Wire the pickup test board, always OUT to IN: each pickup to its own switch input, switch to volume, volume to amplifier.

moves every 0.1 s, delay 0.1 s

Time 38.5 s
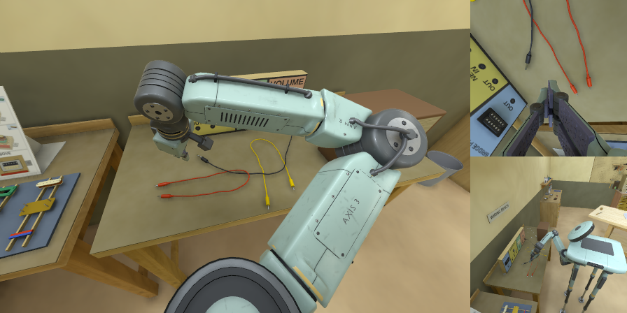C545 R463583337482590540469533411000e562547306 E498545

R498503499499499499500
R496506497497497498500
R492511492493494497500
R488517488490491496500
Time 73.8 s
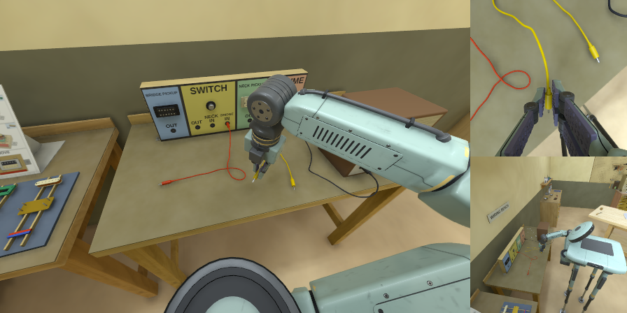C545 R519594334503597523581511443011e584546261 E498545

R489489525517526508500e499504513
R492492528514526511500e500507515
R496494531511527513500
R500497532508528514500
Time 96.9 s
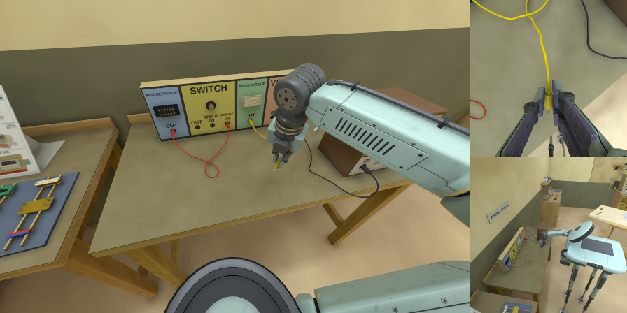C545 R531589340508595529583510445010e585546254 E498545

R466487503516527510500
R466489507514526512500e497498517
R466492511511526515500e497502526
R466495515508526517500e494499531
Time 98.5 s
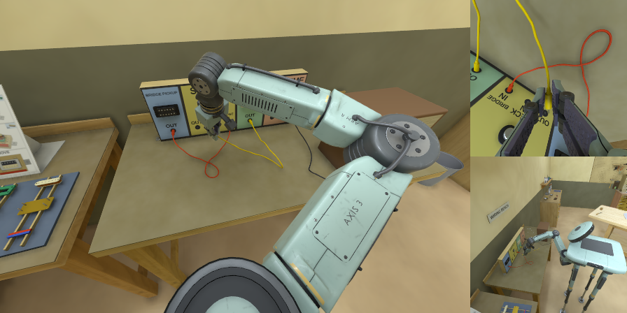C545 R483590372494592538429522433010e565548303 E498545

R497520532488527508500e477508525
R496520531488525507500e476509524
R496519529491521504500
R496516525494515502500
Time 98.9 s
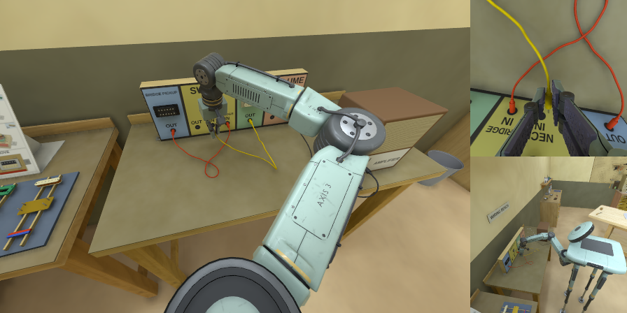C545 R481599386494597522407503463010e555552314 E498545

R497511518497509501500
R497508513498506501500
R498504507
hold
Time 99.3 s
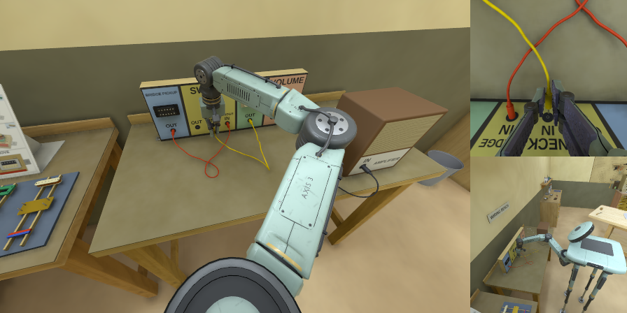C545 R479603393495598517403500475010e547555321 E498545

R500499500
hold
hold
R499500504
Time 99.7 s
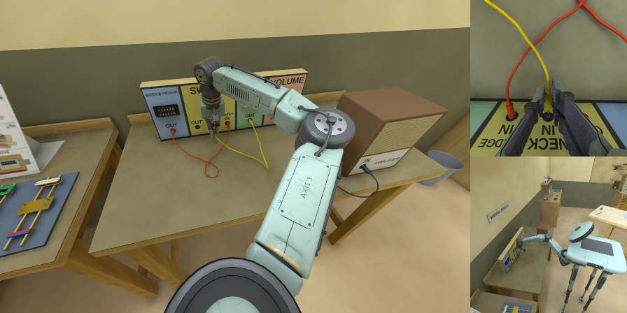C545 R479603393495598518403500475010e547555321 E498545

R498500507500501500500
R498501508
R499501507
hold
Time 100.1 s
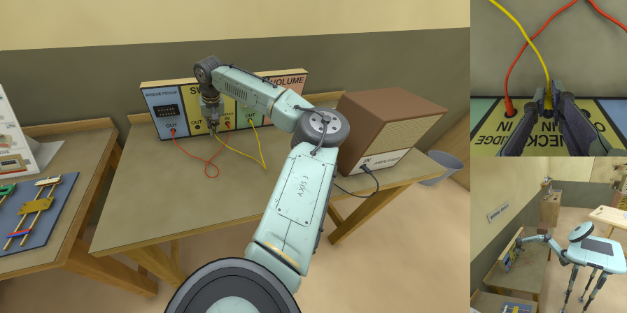C545 R479604396495598518403500476010e545556322 E498545

hold
hold
R499498502502500500500
R498497504504500501500
R498497507504500501500e501498499
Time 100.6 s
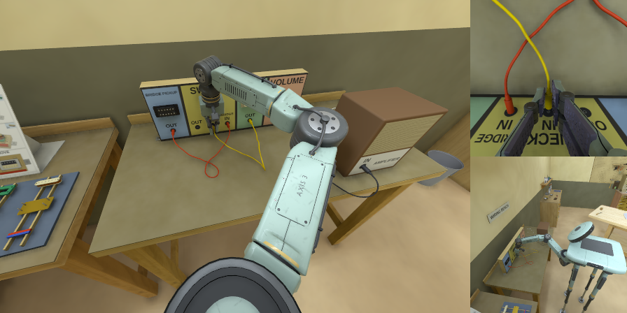C545 R478603397496598519403500476010e545556323 E498545

R498498510503500501500e498496500
R498499511503500501500e497497501
R498500511504500501500e499501501
hold
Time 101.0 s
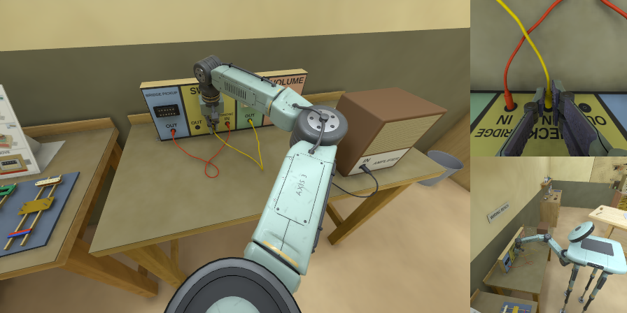C545 R478603399495598521403500476011e544555323 E498545

R498501508
hold
hold
R499500504
R499500502
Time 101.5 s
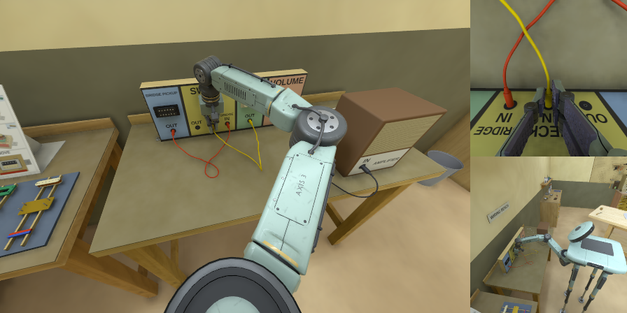C545 R478603400495597522403500476010e544556323 E498545

R500501501
R500500500
R500500499
hold
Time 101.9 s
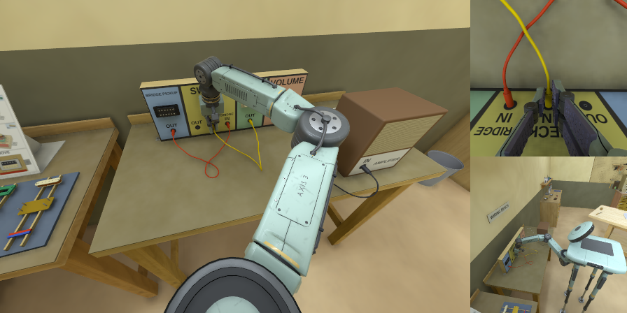C545 R478603399494597523403500476010e545556322 E498545

hold
R500500499500500500514
hold
R500500500
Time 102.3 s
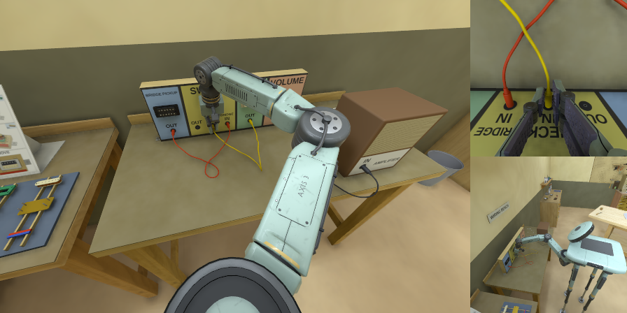C545 R478603399494597524403500476015e545556322 E498545

hold
hold
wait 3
R500494498
R501488494
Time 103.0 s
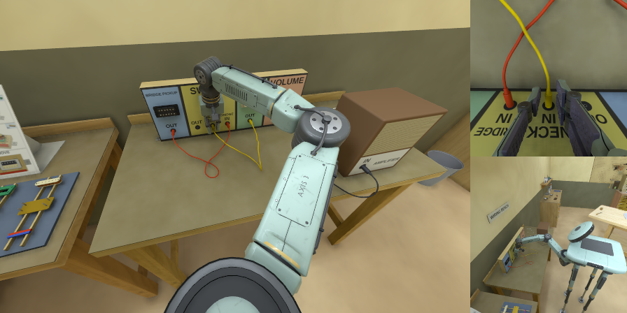C545 R478603399494597524403500476025e545556322 E498545

R504479484500499500500
R505473474500498500500
R503465468504491498500e517480481
R498460466507483497500e518478478
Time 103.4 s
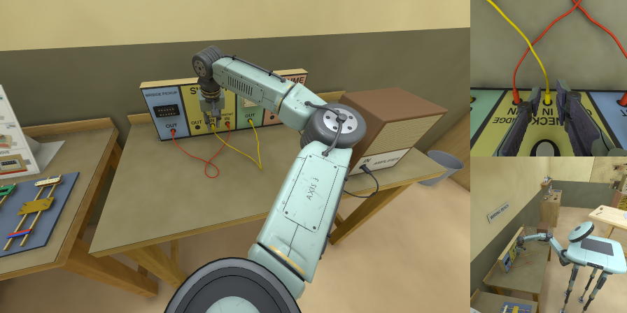C545 R479594391494597525404500474025e549552319 E498545

R495457465509477495500e517483479
R493457466510475494500e513496487
R492456467511474493500e511498489
R493456468511474493500e509493488
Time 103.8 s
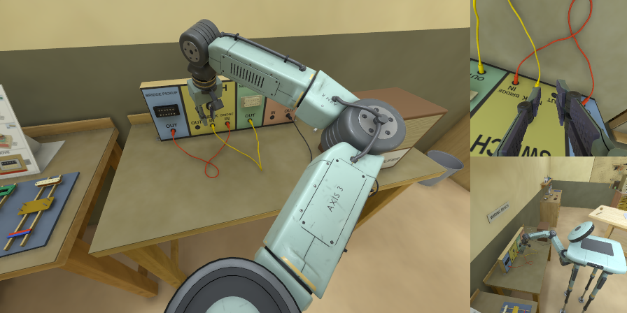C545 R477573375490592538421516441025e557545309 E498545

R493457467511475492500e507487486
R492456467512475491500e505485486
R492456467513475489500e503484487
R492456467513476489500e501485489
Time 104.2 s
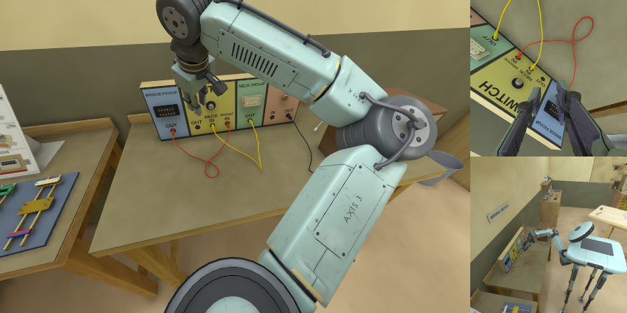C545 R474556363486587548446534423025e559541305 E498545

R493460470511479489500e500487491
R494465474510482490500e498488492
R495475481508487493500e499491494
R497485489505492496500
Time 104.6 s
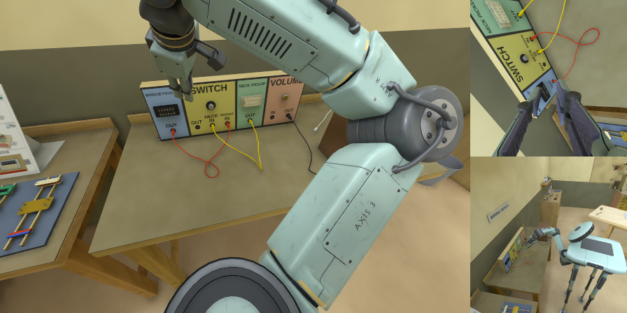C545 R471539350483579558478555419025e559534300 E498545

R499493496
R500499499500499499500
hold
hold
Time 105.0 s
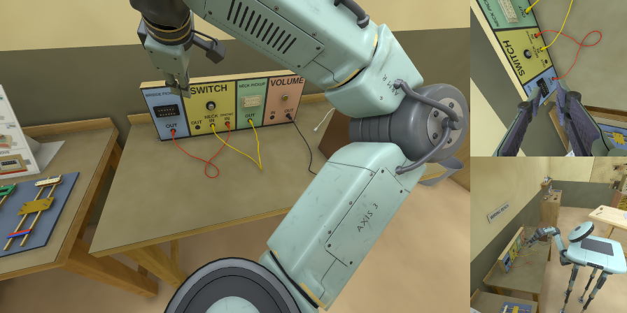C545 R471538348483579559482556419025e559534299 E498545

hold
B500499500
B501496500
B503493500
B504490500
B505488500
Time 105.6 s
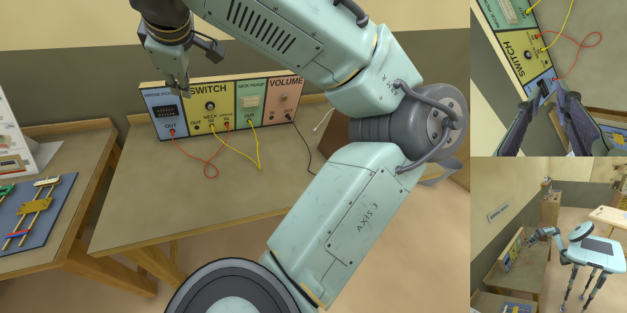C545 R471538348483579559481556419025e559534300 E498545

B505486500
B506483500
B507480500
B508478500
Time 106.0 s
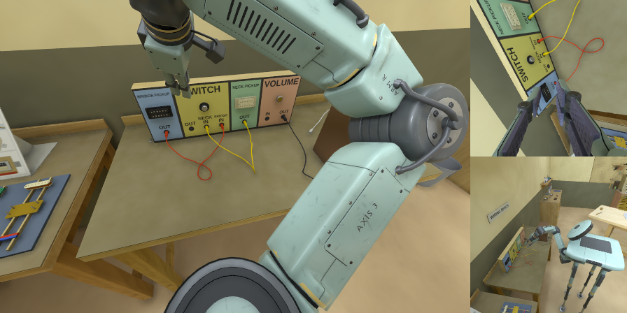C545 R471538348483579559481556419025e559534300 E498545

B509475500
B510473499
B510472499
B511469500
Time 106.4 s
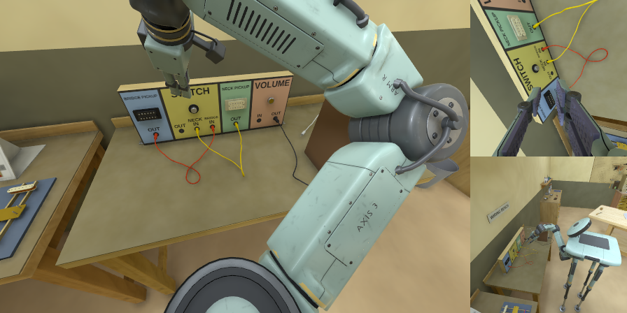C545 R471538348483579559481556419025e559534300 E498545

B512467500
B513464500
B514463500
B514462500
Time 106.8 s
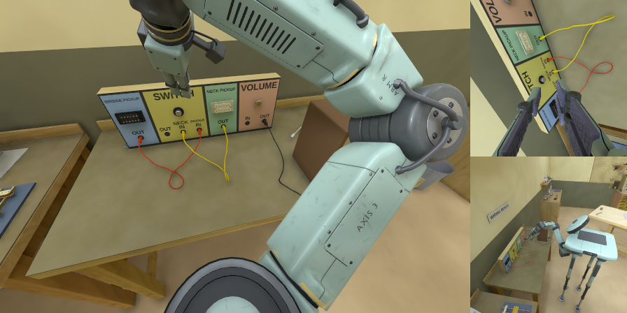C545 R471538348483579559481556419025e559534300 E498545

B515460500
B515459499
B515458499
B516457500
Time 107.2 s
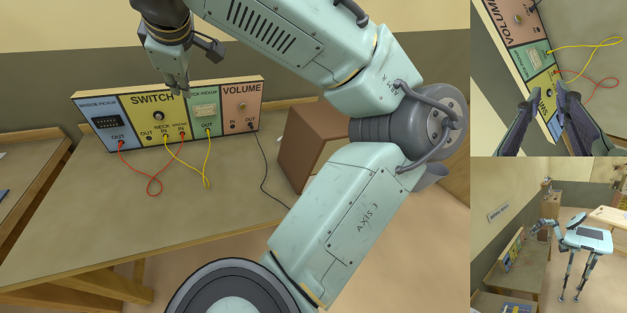C545 R471538348483579559481556419025e559534299 E498545

B516455500
B516455500
B517454500
B518453500
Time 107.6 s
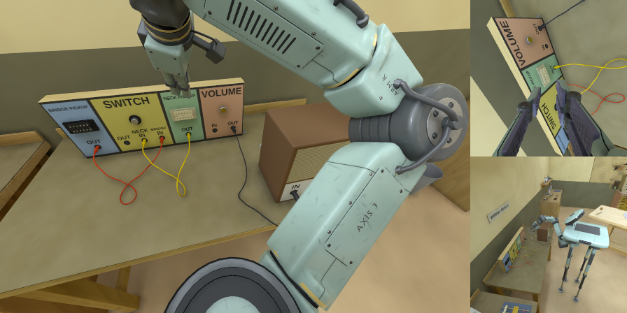C545 R471538348483579559481556419025e559534299 E498545

B517453499
R500500500 B516454499
B517453500
B517453500
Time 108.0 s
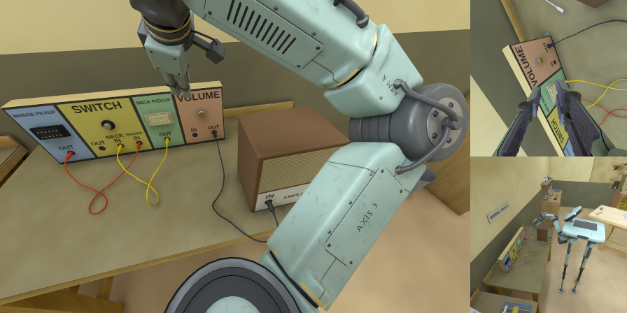C545 R471538348483579559482556419025e562534301 E498545

B517454500
B517455499
B516456499
B516456500
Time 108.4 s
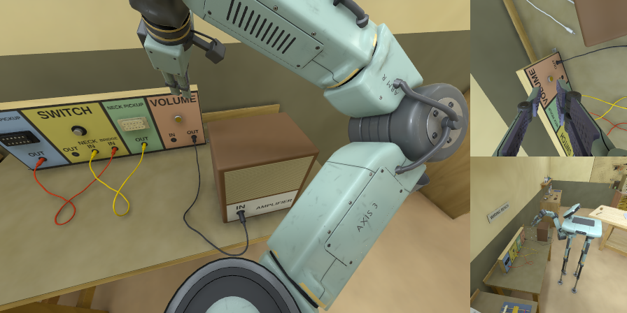C545 R471538348483579559481556419025e559534300 E498545

B516457500
B515459500
B514460500
B514460500
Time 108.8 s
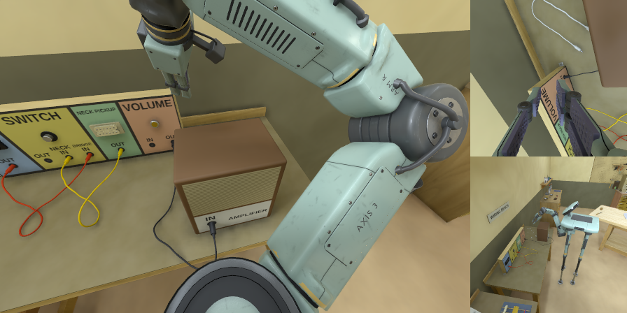C545 R471538348483579559481556419025e561534300 E498545

B514462499
B513465499
B512466500
B512468500
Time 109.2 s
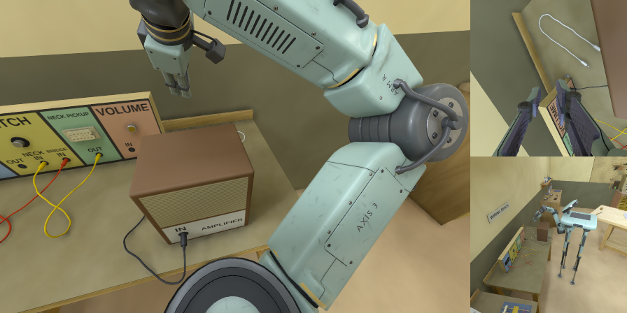C545 R471538348483579559481556419025e559534299 E498545

B511470500
B510472500
B509474500
B509476500
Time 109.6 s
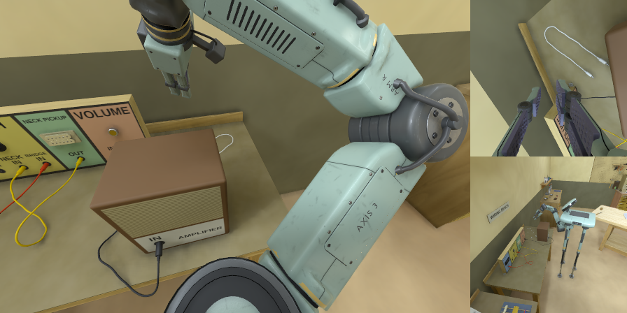C545 R471538348483579559481556419025e559534299 E498545

B508479500
B507482500
B506484499
B505487499
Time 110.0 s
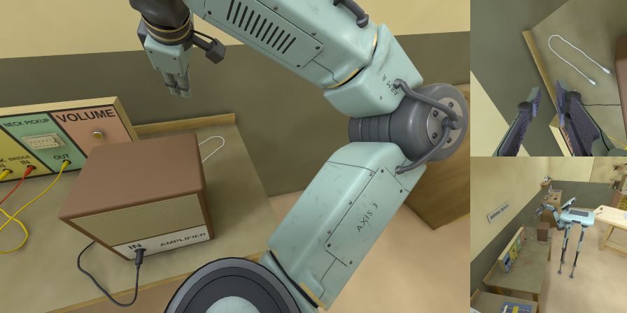C545 R471538348483579559481556419025e560534300 E498545

B504490500
B503492500
B502494500
hold
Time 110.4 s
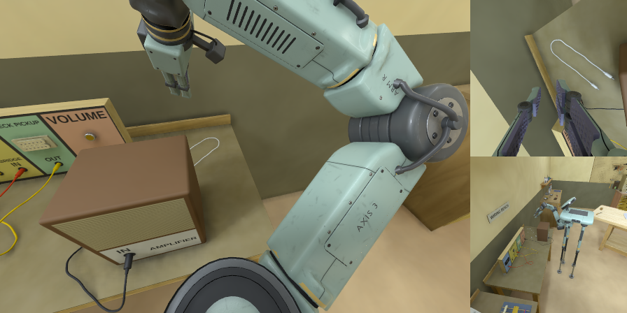C545 R471538348483579559481556419025e559534300 E498545

hold
hold
R495502500499498499500
R489504501498496498500
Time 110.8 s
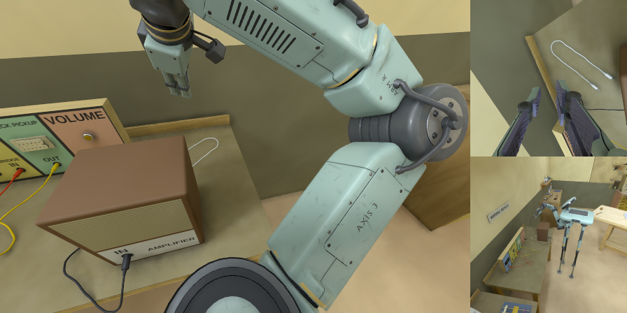C545 R471538348483579559481556419025e559534300 E498545

R478507502497493496500
R468510502495490494500
R459513502494487493500e465498528
R454515503493485493500e458505535
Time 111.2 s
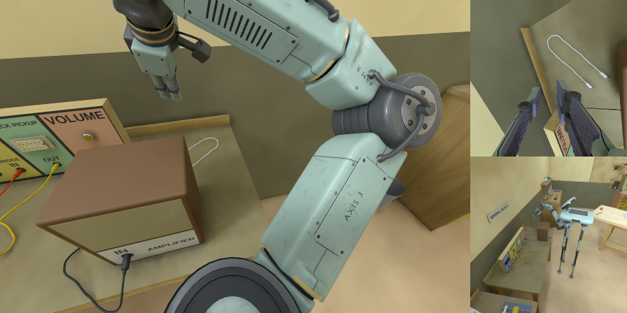C545 R462541349482583553493553415025e552532305 E498545

R452517503493484493500
R451520503492482493500
R456526502491481492500
R464533502491481492500
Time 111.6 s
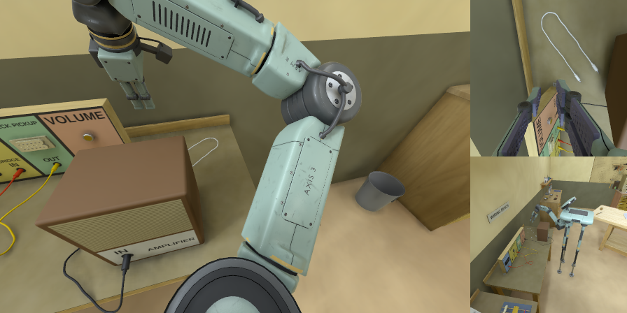C545 R442548350480590539519542411025e534534318 E498545

R473542501490480493500e475520519
R482548500490481493500e484526517
R492550500490482494500e493522512
R498551499490483494500e497522510
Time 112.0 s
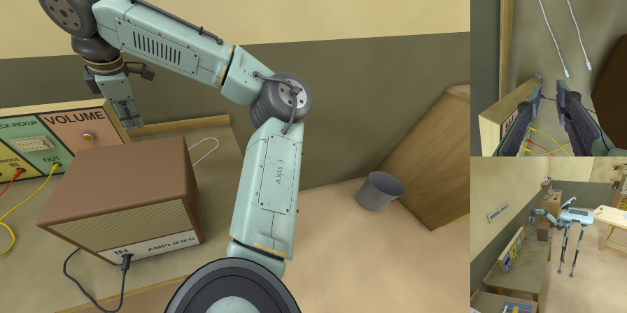C545 R429565351483597520548525416025e522542327 E498545

R501551499490484495500e498527510
R501551498490484495500e496531511
R501546499491486496500e494530510
R500537499492488497500e495524507
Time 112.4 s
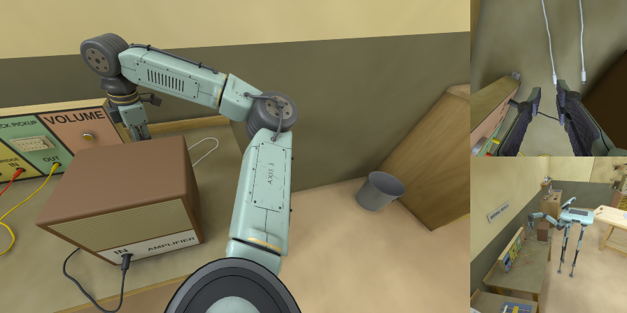C545 R429587350489599501569508428025e520553331 E498545

R500527500494491498500
R500516500497495499500
R501507500499498500500
hold
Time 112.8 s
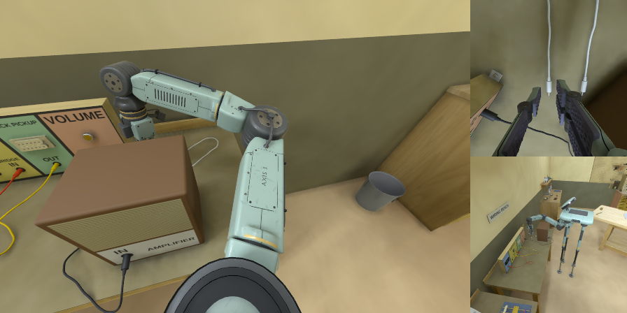C545 R429600350493599491578500438025e518561334 E498545

R500500500
R500500500500500500500
R500501500
R500504499
R499510499
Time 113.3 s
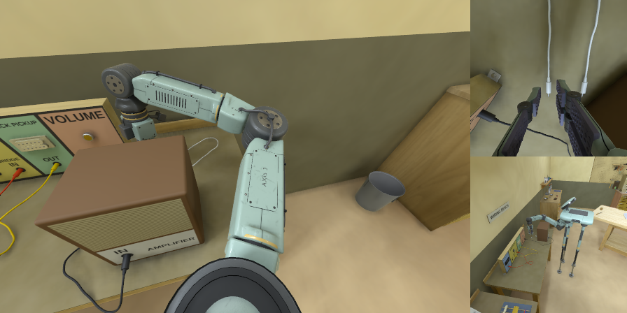C545 R429600350493599491579500438025e518562334 E498545

R498519498
R497525497e503510501
R498525498
R500519499
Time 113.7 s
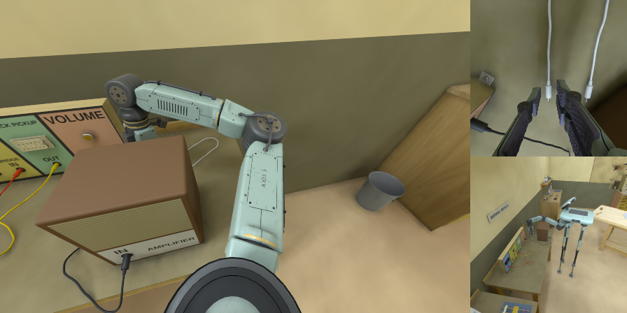C545 R428608349493599491579500438025e519565334 E498545

R500513500
R500508500
hold
R500501500
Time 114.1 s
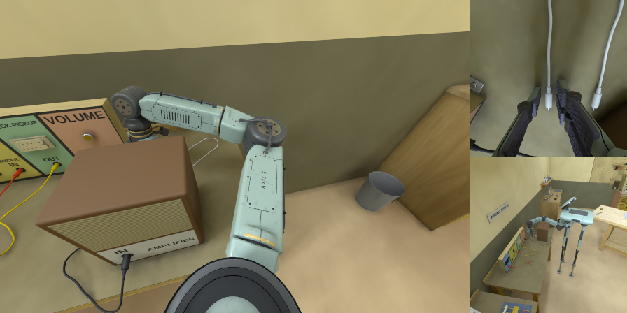C545 R428614349493599491579500438025e519569335 E498545

hold
hold
R500501500500500500475
hold
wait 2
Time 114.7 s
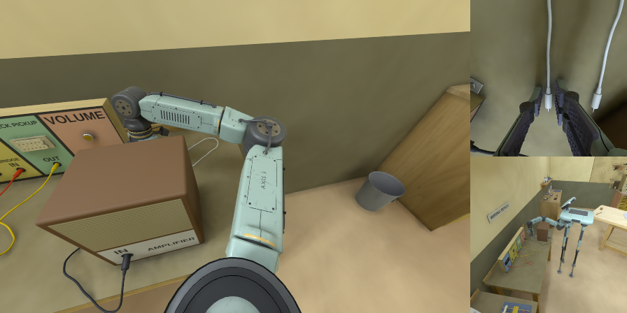C545 R428614349493599491579500438017e519569335 E498545

hold
hold
hold
hold
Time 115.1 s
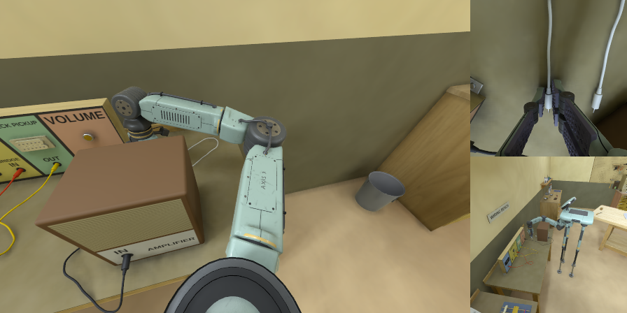C545 R428614349493599491579500438010e519569335 E498545

hold
hold
R500494500
R500486500
R500473500500501500500
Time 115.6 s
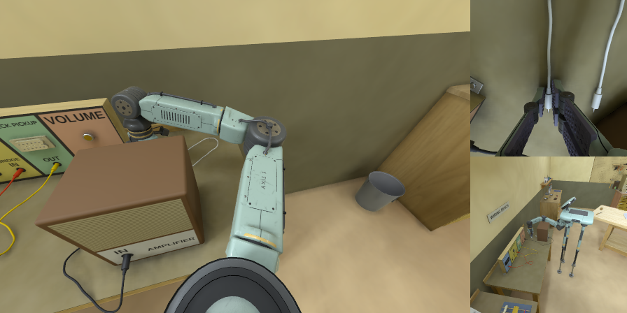C545 R428613349493599491579500438010e519568335 E498545

R500462500502502500500e498478497
R500451502506507501500e501468494
R501447502509512502500e503466492
R501444502511516504500e506464489
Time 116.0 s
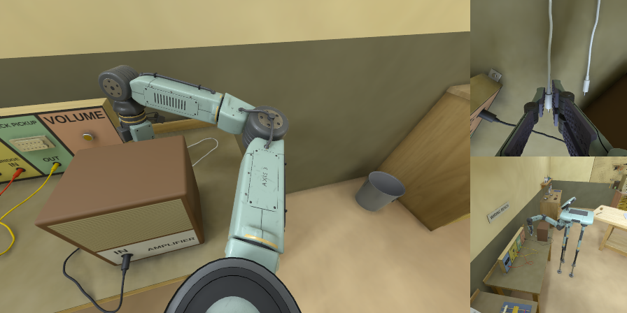C545 R428598349492600495576503435010e519559333 E498545

R502444503512517505500e507464487
R506445503512518506500e510466485
R511446503512518506500e514468483
R520448503513519507500e521471480
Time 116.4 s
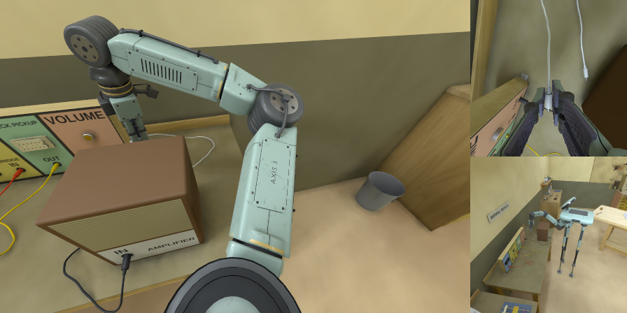C545 R430574350486598515557520420010e522545328 E498545

R528453503513519508500e529477478
R536458504512518509500e535483476
R541464504511517508500e538488475
R543466504512517509500e539493474
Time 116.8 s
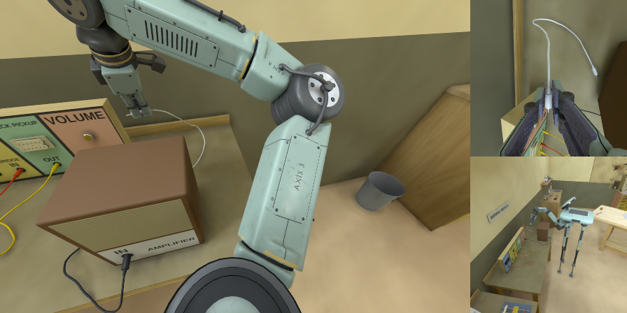C545 R443552352481590539527543414010e538534316 E498545

R544466503512517510500e538497474
R540469503510515510500e533501476
R536473503509512509500e527502479
R525481502506509506500e519502485
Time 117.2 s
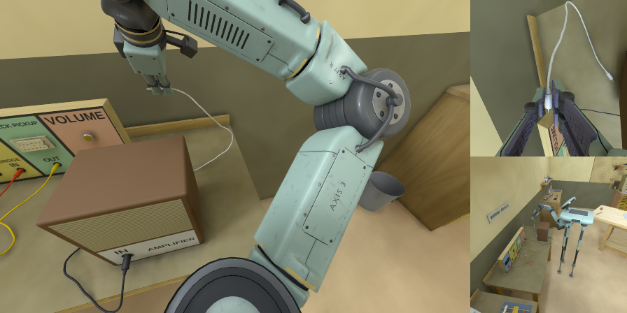C545 R459539353480580556502558418010e550533308 E498545

R515488502504506504500
R506495501
hold
hold
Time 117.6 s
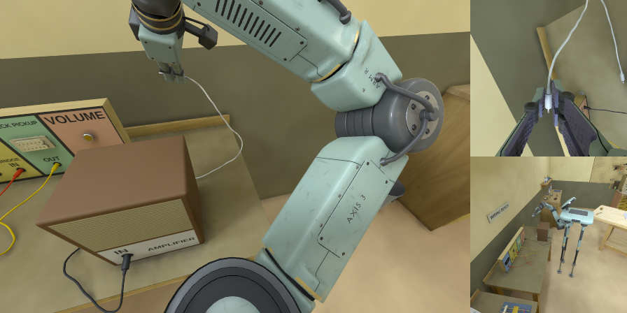C545 R467533354480575563490563423010e556534303 E498545

hold
hold
hold
B500501500
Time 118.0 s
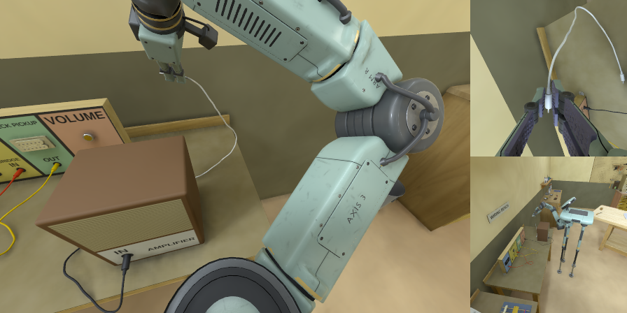C545 R467534353480575563491563423010e555534303 E498545

B499503500
B497506500
R500500500 B496510500
B495513500
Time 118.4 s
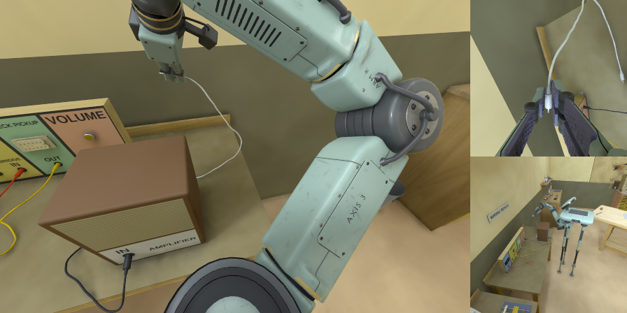C545 R467534353480575563491563423010e555534303 E498545

B494516500
B493518500
B492521500
B491523501
